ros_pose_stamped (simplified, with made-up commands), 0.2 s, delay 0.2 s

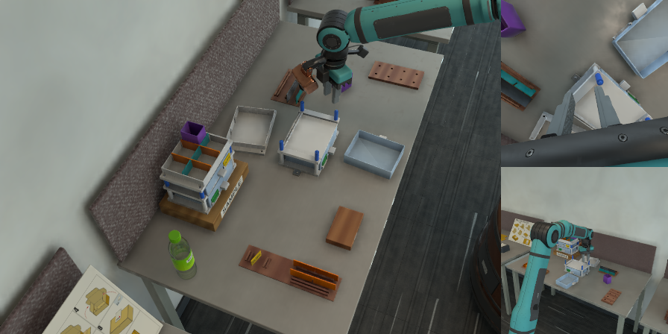R 765 366 784, 0 0 -100, -97 25 0, 30. Camera 93 1246 1860, 48 -39 -78, -70 -71 -8
pose: {position: {x: 0.7648, y: 0.3655, z: 0.7844}, orientation: {x: -0.611, y: 0.792, z: 0.001, w: 0.001}}
gripper: {position: 0.0302}

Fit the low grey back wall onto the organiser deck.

pose: {position: {x: 0.8653, y: 0.3344, z: 0.7654}, orientation: {x: -0.721, y: 0.693, z: 0.002, w: -0.001}}
gripper: {position: 0.0172}
